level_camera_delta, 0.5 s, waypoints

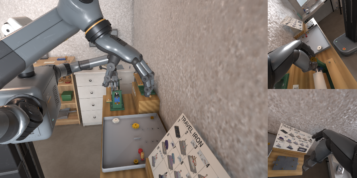R -17 186 406, 0 100 0, 98 0 -21, 96, tips 17 -13 122, 29 106 123, 6 107 125, -18 107 121. L -161 578 1184, 0 100 0, -30 1 95, 18, tips 19 -29 123, 25 -64 124, 6 -63 124, -13 -41 58. Base. Camera 775, 0 44 90, 100 -1 0

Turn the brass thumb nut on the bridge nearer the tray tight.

R500500499t500500500r500500500 L500500499500440501512t498506500i501494500m500493500r500501506 B500500500
